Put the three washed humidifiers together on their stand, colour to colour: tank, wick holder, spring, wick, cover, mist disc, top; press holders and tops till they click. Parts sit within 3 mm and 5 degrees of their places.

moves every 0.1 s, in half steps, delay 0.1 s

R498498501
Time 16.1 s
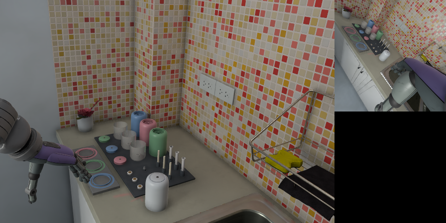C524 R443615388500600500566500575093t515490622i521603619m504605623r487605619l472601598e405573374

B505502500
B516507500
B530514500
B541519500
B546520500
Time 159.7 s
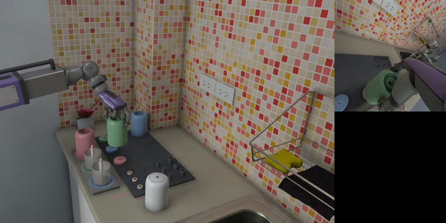C524 R450640528501600501594499467075t515502622i524592622m506592623r492529564l483531556e402593518

R397454444500504503500
R411474454500504503500
R439506468
R467524482498502501500
hold
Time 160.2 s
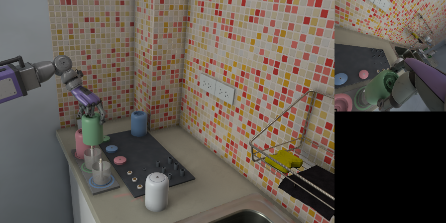C524 R432637518500600500594500465075t515502622i524592622m506592623r492529564l483531556e385591509

R498504497
hold
hold
R500522500
R501546502503500500500
R502556499
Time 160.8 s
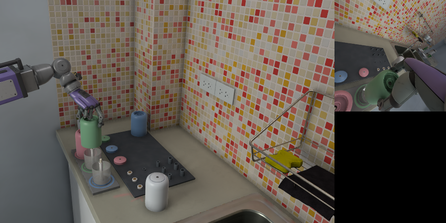C524 R432640518500600500593500464075t515502622i524592622m506592623r492529564l483531556e385595509

R500552497
R499554498
R500558500
R500562500
R500560497
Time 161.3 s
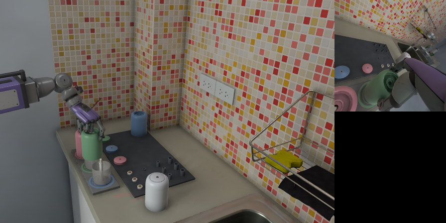C524 R432655518500600501594500465075t515502622i524592622m506592623r492529564l483531556e385607508

R499550498
R499534498t502516499i499493501m500493500
R499516498t500506500i500498500m500498500
Rt500499500i500501500m500501500r500499500
Rr500499500
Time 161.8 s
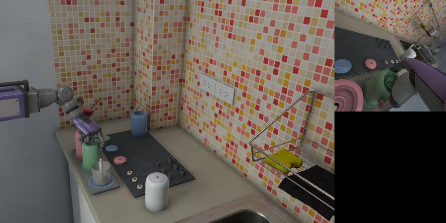C524 R432665518500600501594501465076t515501622i524593622m506593623r492529564l483531556e385613508

R500498500t500499500m500501500r500501500
Rt500499500i500501500r500501500
Rt500497500i500502499m500503500
Rt500493500i500507498m500506500r500500503l500500503
Rt500491500i500509497m500509500r499501505l500500505
Rt500495500i500506498r499501506l500501510
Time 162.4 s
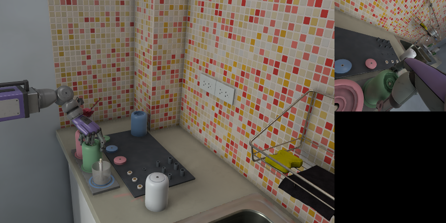C524 R432665518500600501593501465088t515495622i524598621m506598623r492529567l483531558e385613508

Rt500499500l500500506
Rr500501503
Rr500501503l500501502
Rr500501503l500501503
Rr500501503
Rr500500502l500501502
Rr500500502l500501502
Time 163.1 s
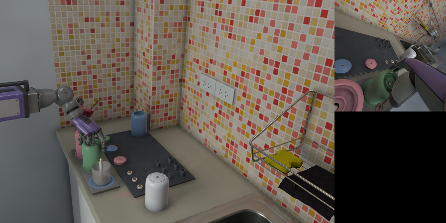C524 R432665518500600501593501465093t515492622i524602619m506603623r491531577l482532567e385613508

Rl500501504
R500486497l500500503
R500462497l500500501
R506446511500498500500t500498500i500501500m500502500l500500501
R518446534500494500500
R531462562500490500500i500501500
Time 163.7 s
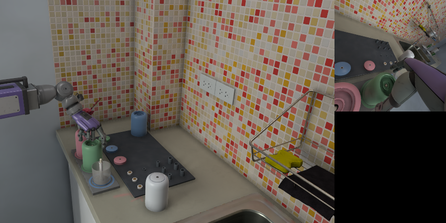C524 R433657520500600501594500465093t515491622i524603619m506604623r491531578l482532570e386607510

R543482585500486500500
R548496596500484500500
R552500598500484500500
R551498599502484499500
R551498599502484499500
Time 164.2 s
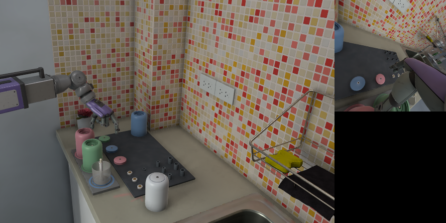C524 R444654541499600500597501477093t515490622i524603619m506605623r491531578l482532570e399605529

R551500599502482499500
R551500599502482499500
R551500599502484499500
R551498599500484500500
R551498599502484499500
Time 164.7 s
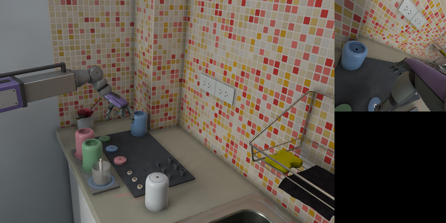C524 R457654567499600500600501491093t515490622i524603619m506605623r491531578l482532570e412604550

R550498598502484499500
R548498596502484499500
R548498596502482499500
R543504582502486499500
R530516557502490499500
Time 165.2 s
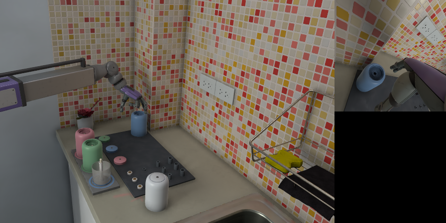C524 R469654592499600500600501505093t515490622i524604619m506605623r491531578l482532570e425605570

R515518531
R506510511
hold
hold
hold
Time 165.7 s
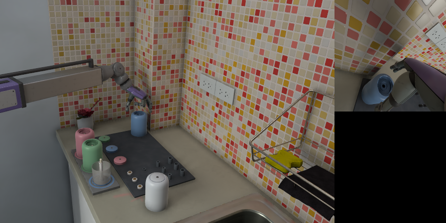C524 R472657598500600500600500508093t515490622i524603619m506605623r491531578l482532570e427607573

hold
R500516497
R500534497t500502500i500499501m500499500
R500542497t500506500i500495502m500495500
R499540498t500509500i500493502m500492500
R499524498t500510500i500491503m500489500
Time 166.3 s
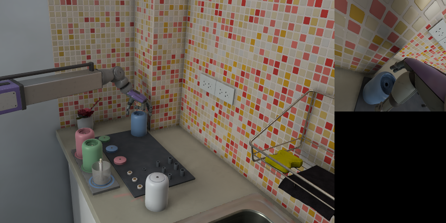C524 R472664598500600500600500508093t515494622i524601620m506602623r491531578l482532570e427614573

Rt500510500i500490503m500489500
Ri500492502m500496500
Rt500499500i500501500m500501500
Rt500507500i499499500m500497500r500499498l501500499
Rt501516500i499495501m500493500r500499496l501499496
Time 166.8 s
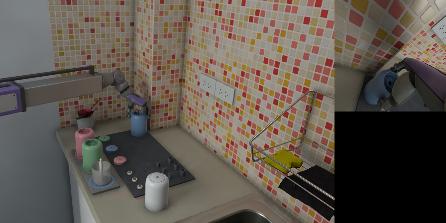C524 R472666598500600500600500508078t515500622i524593622m506594623r491531578l482532570e427615573

Rt501520499i499492501m500490499l502499496
Ri499492502r500499496l502499496
Rt500519499i499490501m500489499r500499496l502500496
Rr500499496l501499496
Rr500499496l501499496
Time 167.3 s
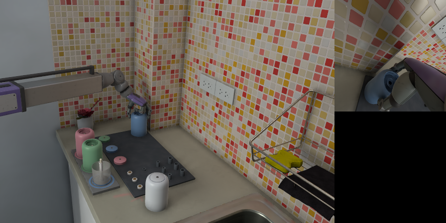C524 R472666598500600500600500508075t515503622i524592622m506592623r492530573l484531564e427615573

Ri500492501r500499496l500499496
hold
R500496497t501520499r500499496l500500498
Rr500499496l500501498
hold
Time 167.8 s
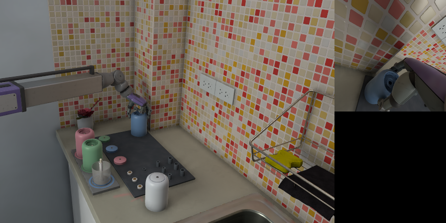C524 R472666598500600500600500508074t515503622i524592622m506592623r492528568l483530558e427615573

R499496498r500500496l500501499
hold
hold
R497476490
R493454478500502500500
R485446446500508500500
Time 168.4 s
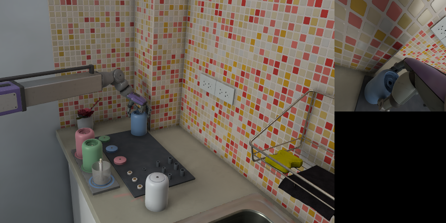C524 R472662596500600500600500508074t515503622i524592622m506592623r492528565l483531557e427612572

R478452417500512500500
R474458397500514500500
R473458393500516500500
R472458394498516501500
R472458391498516501500
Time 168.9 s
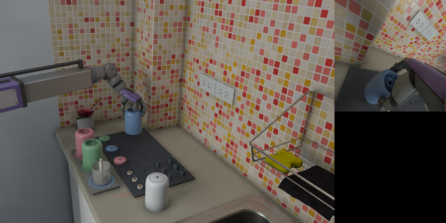C524 R466652573500600501600500496074t515503622i524592622m506592623r492528565l483531557e419602553

R473460393498516501500
R473458393500516500500
R473458393500516500500
R472458391498516501500
R473460393497516500500
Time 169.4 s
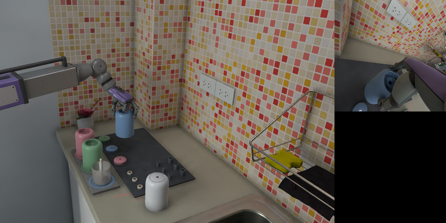C524 R459642547500600501598500483074t515503622i524592622m506592623r492528565l483531557e412594532

R472460394497516500500
R472458394500516500500
R470458393500516500500
R472458391498516501500
R472460391498514501500
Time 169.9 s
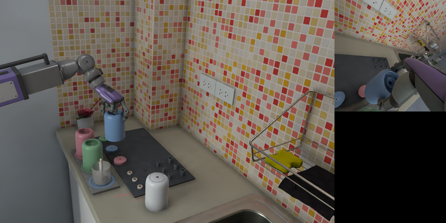C524 R452632521500600501595500469074t515503622i524592622m506592623r492528565l483531557e404587512

R472462391498514501500
R473470396498514501500
R474500405498512501500
R480530423500510500500
R488550449499508498500
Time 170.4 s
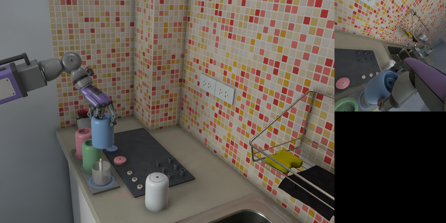C524 R446630497500600501591500460074t515503622i524592622m506592623r492528565l483531557e397585493

R494552475497506500500
R498534494498504501500
hold
R500500500
hold
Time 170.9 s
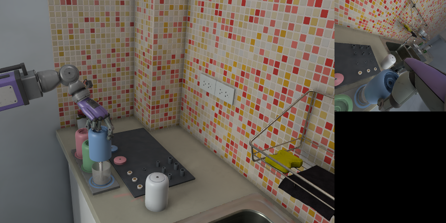C524 R445637494500600500590500457074t515503622i524592622m506592623r492528565l483531557e396591491

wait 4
R500500500
hold
hold
hold
R497522500
R498546501
R498556501
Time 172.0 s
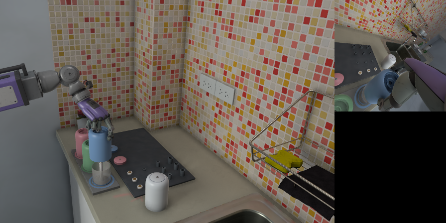C524 R445641494500600500590500457074t515503622i524592622m506592623r492528565l483531557e396595492

R500552500
R499554498
R499558498
R499560498
R499562498
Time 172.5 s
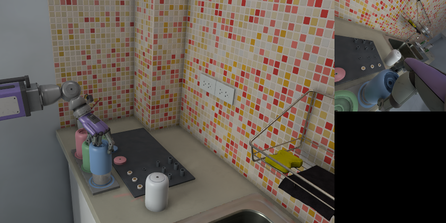C524 R445655494500600500590500457074t515503622i524592622m506592623r492528565l483531557e396607492

R499550498
R499536498t500515500i499495501m500492500
R500516500t500505500i500498500m500497500r500500499
Rt500499500i501500500m500501500r500500501
Ri500501500r499500500
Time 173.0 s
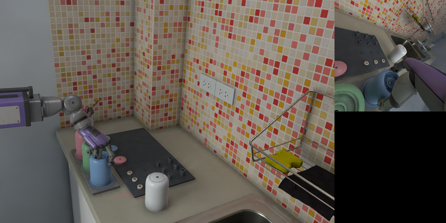C524 R445665494500600500590500457076t515502622i524593622m506593623r492528565l483531557e396614492

R499498498t500499500m500501500r500500499
Rt500499500i499501500m500501500r500500499
Rt500497500i500502499m500503500
Rt500493500i500506498m500506500r500500503l500500504
Rt500491500i500508498m500509500r500501506
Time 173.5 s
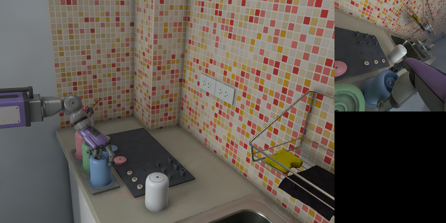C524 R445665494500600500590500457082t515499622i524595622m506596623r492528565l483531557e396614492

Rm500506500l499500509
Rt500498500r499503506l500500505
Rr500501503l500500506
Rr500501503l500500505
Rr500501503
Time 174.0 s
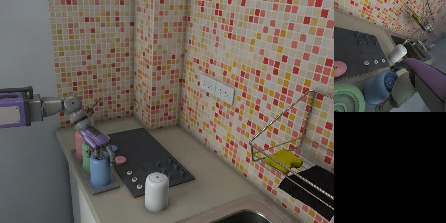C524 R445665494500600500590500457093t515492622i524602620m507603623r492530574l482531566e396614491

Rr499501503l500501502
Rl500501502
hold
Rl500501502
R499486498i500499500
R499464498
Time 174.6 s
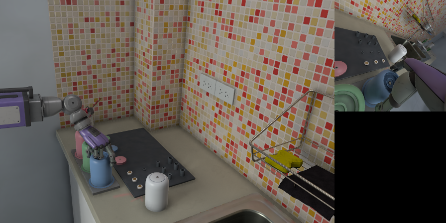C524 R445664494500600500590500457093t515492622i524602620m507603623r491531578l482532570e396613491

R500446500
R500444500
R500458500
R499478498
hold
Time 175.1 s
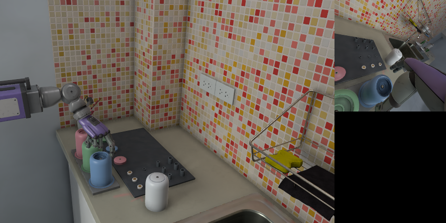C524 R445654494500600500590500457093t515492622i524601620m507603623r491531578l482532570e396604491

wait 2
Rm500499500
Ri498501500m499486500
Rt500499500i495502500m498462494
Rt500498500i493502499m499443475
Ri494501499m501451467
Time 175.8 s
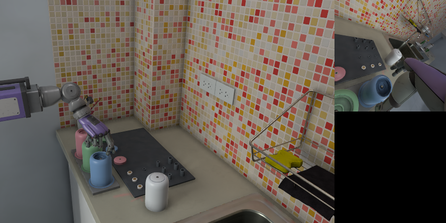C524 R445654494500600500590500457078t515491622i519603619m505565617r491531578l482532570e396604491

Rm501473475
Rm501491488
Rm500496493
hold
R506498501500496500500t500504500i500497501
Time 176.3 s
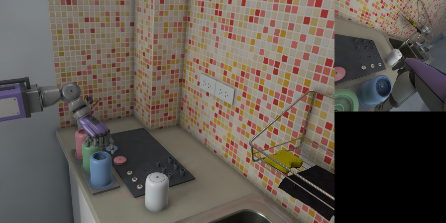C524 R445654494500600500590500457065t515490622i516603618m506537588r491531578l482532570e396604491

R514500499500492500500t500507500i499494502
R526502501501484502500t500510500i499491503
R536502501501478504500t500511500i500492502
R544502502501474504500t500510497i500492501
R547504503501472504500t500511490i500491495
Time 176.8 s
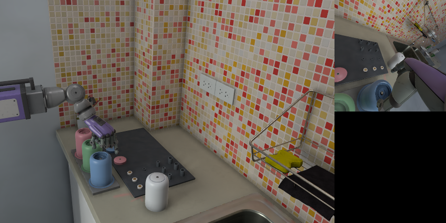C524 R452654495497600500595503470046t515503622i515593621m506536587r491531578l482532570e403604489

R547504503501470504500t500510487i500490490
R548504502501470504500t501509488i501490485
R554508502501472504500t501509492i501490488
R565514504501472504500t501509494i501490493
R568524505501472504500t500505497i501491498
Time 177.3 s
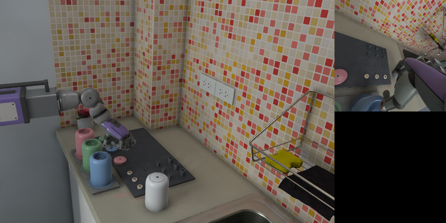C524 R465656496493600499600507495022t517519606i516576606m506536587r491531578l482532570e417605486

R561534505501472504500t500504498i500498499
R545542504502474503500t500504499i500497500
R531548502502476503500t500502500i500497499
R520556500502478503500t500504499i501493498m501499497r500499497l501500498
R512562499501480504500t500501500i500499500m500501500r501500500l501500501
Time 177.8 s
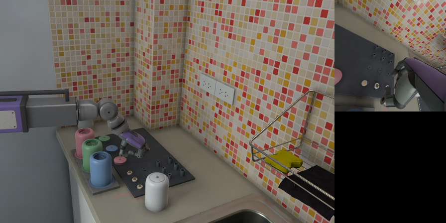C524 R476668497489599498598511517014t517524604i517570605m506536586r491531578l482532570e431614482

R504566499500484503500t501503499i501497499m500500499r500500499l501500500
R500568500t501500500i500502501m500501502r500500501l500501502
R500562500
R499552498
R499532498
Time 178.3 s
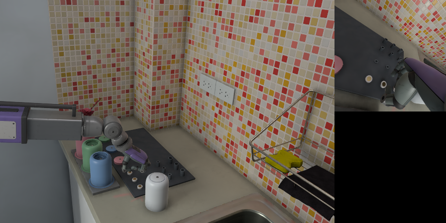C524 R477684497488599497596513524013t518526604i518570605m506536587r491531579l482532570e433627481

hold
R497502500
hold
hold
R500510500
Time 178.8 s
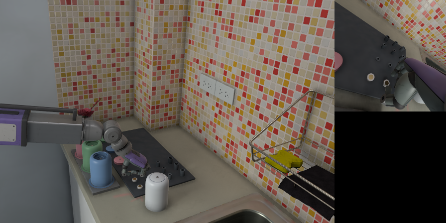C524 R477686497488599497596512524013t518525604i518570605m506536587r491531579l482532571e433629481

R500522500
R499528498
R497524500
R497514500
hold
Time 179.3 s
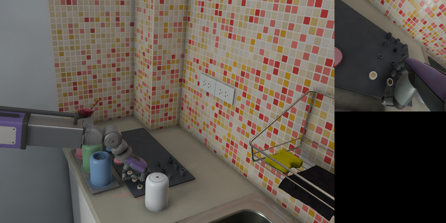C524 R477691497488599497596512524013t518525604i518570605m506536587r491531579l482532571e433633481

hold
Rt500502500i500499501
Rt500505500i500496501
hold
Ri500496500
R497506500t500502500i501496500
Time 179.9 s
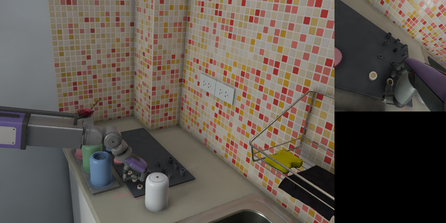C524 R477691497489599497596512524007t518530604i518568605m506536587r491531579l482532571e433633481

Ri501496500
Rt500502500
Rt500502500i500496500
Rt500502500i500496500
Rt500502500i500496500
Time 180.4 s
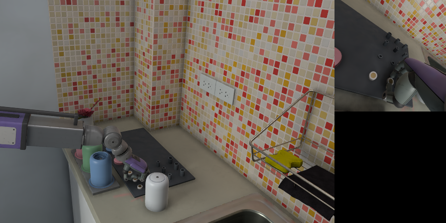C524 R477691497489599497596512524003t517533604i518564604m506536587r491531579l482533571e433633481

Rt500498500i500500501
Rt500501498i500498499m500499498r500499497l501499498
Rt501502498i501497499m500498496r500499496l502499496
Rt501504499i501496499m500498496r500499496
Rm500498496r500499496l502499496
